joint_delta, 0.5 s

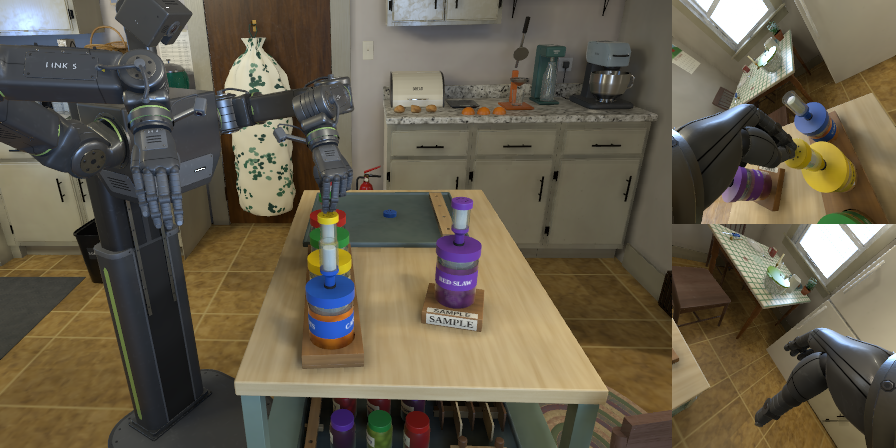R joints 157 54 -141 118 87 -81 88, 478 -309 1185, 0 0 -100, 79 -62 0, 81, tips 13 -10 103, 18 89 104, 3 90 105, -11 90 102, -24 88 86. L joints 100 26 -89 96 77 -64 38, 555 -14 1101, 0 0 -100, -80 59 0, 0, tips 13 -36 104, 20 -41 105, 6 -41 105, -9 -36 47, -19 -36 43. Torso joints 744. Base. Camera 1059 -750 1447, -51 77 -39, 84 54 -2

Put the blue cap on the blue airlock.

R498500499502498501502500 L497612504515518498448551t500531500i502473501m499468501r500502508l500502504 T501 B500500500
